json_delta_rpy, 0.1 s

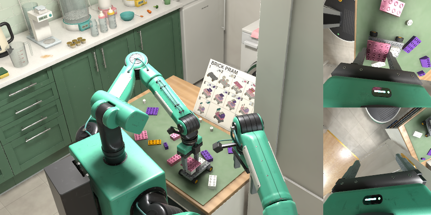R 364 -293 352, 0 0 -100, 30 96 0, 110. L 422 93 93, 0 0 -100, 98 21 0, 63. Base. Camera -309 -966 1314, 41 70 -58, 83 -55 -8

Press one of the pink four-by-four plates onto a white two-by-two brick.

{"left": {"position": {"x": -1.1, "y": -0.2, "z": -2.6}, "grip": 0.48}}
